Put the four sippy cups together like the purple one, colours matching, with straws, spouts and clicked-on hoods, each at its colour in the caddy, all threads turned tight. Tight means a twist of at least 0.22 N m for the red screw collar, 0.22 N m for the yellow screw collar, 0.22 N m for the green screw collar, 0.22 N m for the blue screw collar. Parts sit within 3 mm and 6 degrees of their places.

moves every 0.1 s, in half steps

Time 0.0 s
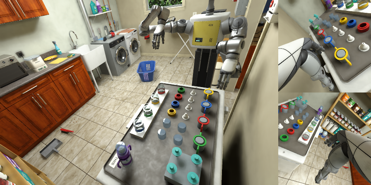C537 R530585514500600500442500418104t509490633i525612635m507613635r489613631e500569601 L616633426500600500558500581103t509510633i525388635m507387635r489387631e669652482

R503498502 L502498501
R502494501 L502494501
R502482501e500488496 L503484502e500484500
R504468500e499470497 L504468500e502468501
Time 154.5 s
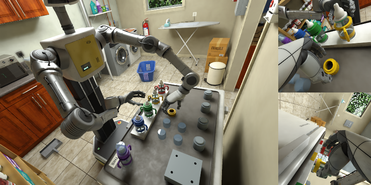C537 R481653426594529484517500599078t511504634i525598635m507598635r489598632e419596335 L529652396500600501597500525067t512491634i524408636m506408635r488407631e508564457

L493494507498414499500e554444595
L495494504498396499500e547446607
L498492503497386501500
L496494502497384501500
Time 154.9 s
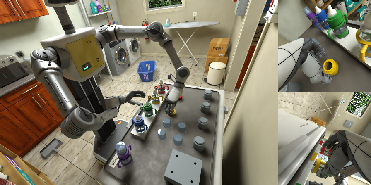C537 R481653427594529484517500599078t511504634i525598635m507598635r489598632e419596335 L529652397500600501554499584067t512491634i524408636m506408635r488407631e518551477

L496496500497384501500
L497496498497388501500
L497496501498404499500
L498500503498426499500
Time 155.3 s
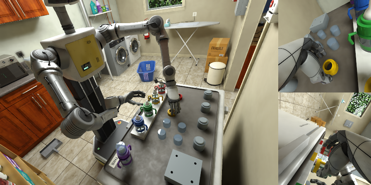C537 R481653427594529484517500599078t511504634i525598635m507598635r489598632e418596335 L528652396499600500483499599067t512491634i524408636m506408635r488407631e520544487

L499512502498456499500
L497524501
L498532499
L497532501t500497500m501502500r500502500
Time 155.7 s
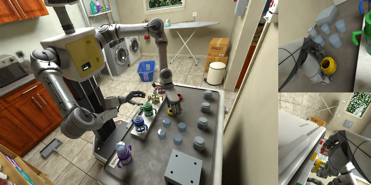C537 R481653427594530484517500599078t511504634i525598635m507598635r489598632e419596335 L529657396499600500470500596066t512490634i524408636m506408635r488407631e520548487

L497520501t501494500i500504499m501505500r500505500
L497510501t501491500i500508499m500508500r500509500
Lt502490500i500510500m500510500r500510500
L497500501t502490500i500510500m500511500r500510500
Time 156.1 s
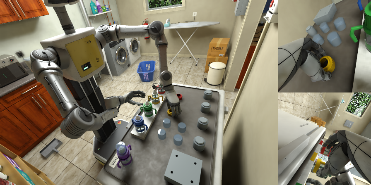C537 R481653427594529484517500599078t511504634i525598635m507598635r489598632e419596335 L529660396499600500471500596049t513482634i524416635m507416635r488418631e520552487

Lt500499500i500500501m500499500r500503500
Lt500491499i500502500m500500499
Lt501481497i500507499m500502499
L497494501t501479496i499511498m500506499
L497470501t501481496m500507498
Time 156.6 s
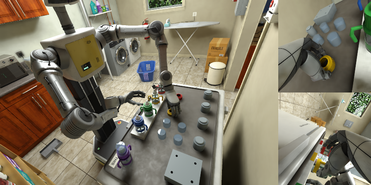C537 R481653427594529484517500599078t511504634i525598635m507598635r489598632e419596335 L528660397499600500471500596047t514479634i525416636m507415635r488419631e520551487

L496442502500496500500t501479496i499515498m500511498r500503500
L489414510500478500500t501479496r500504500
L478398520500456500500t501479495i499515497
L469392530500434500500t501478495i498513497
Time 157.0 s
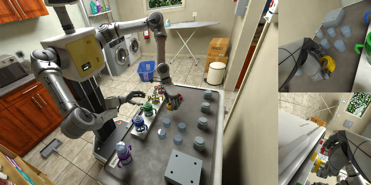C537 R481653427594529484517500599078t511504634i525598635m507598635r489598632e419596335 L527644398499600499456501590046t514480634i526418636m507417635r488423631e520536489

L461396540502420501500t502477495m499509498
L454406547504412500500t502477495
L447418554504410500500t502477495
L437446567503412499500t502477495i499513498
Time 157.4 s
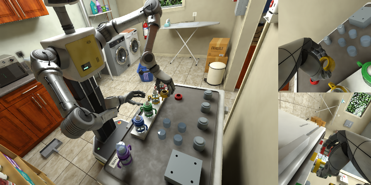C537 R481653427594529484517500599078t511504634i525598635m507598635r489598632e419596335 L518624408499600499412500548046t514480634i525418635m506417635r488423631e517519489

L427472575503414499500t502477495e488480462
L434490568504426500500t501477495e487488452
L450496554504442500500t501478495m501509498e489494458
L470500529504466500500t501478495
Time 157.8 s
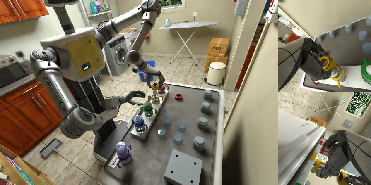C537 R481653427594529484517500599078t511504634i525598635m507598635r489598632e419596335 L506620421500600499400500497046t514480634i525418635m506417635r488423631e514516483

Lt501477495
Lt501477495
Lt501477495
Lt501478495
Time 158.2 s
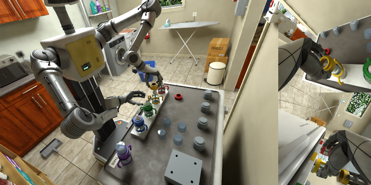C537 R481653427594529484517500599078t511504634i525598635m507598635r489598632e419596335 L505620423500600500400500491046t514479634i525418635m507417635r488423631e514516481

Lt501478495
R507498500 L497504501t503467491i498519496m499512497
R524498496 L500512500t504462488i498522495m499513497e508526503
R542498493 L501522498t504461487i498524494m500515496e513540506
R560498490 L500526500t504461487r500501500e513546506
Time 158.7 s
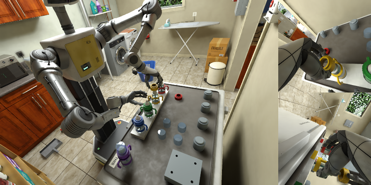C537 R486653426594529484517500599078t511504634i525598635m507598635r489598632e420594335 L505623422500600500400500491045t514478634i526418635m506417636r488423631e515520481

R570498489t501505500i500496500m500497500r500498500 L500526500498498499500t504462487i497524494e511540502
R571496488t501508500i500493500m500493500r500494500 L499524502t504462487
R560498490t502510500i500491500m500490500r500491500 L497522501t504462487
R547498492t502511501i500490500m500489500r500490500e521486511 L494518501t504462487
